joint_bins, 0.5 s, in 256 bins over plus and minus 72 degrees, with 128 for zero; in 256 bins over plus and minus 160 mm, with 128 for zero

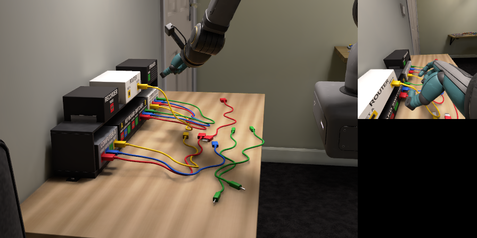R joints -14 42 -30 114 67 -28 45, 536 -226 924, 75 -18 -64, -23 -97 0, 26, tips 14 13 91, 13 66 91, 5 37 62. Torso joints 580. Base. Camera 283 1009 1165, 17 -95 -28, -98 -17 -1

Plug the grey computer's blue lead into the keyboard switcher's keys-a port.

120 129 140 125 191 99 102 56 128 128 128 128 125 128 128 128 128 128 128 128 128
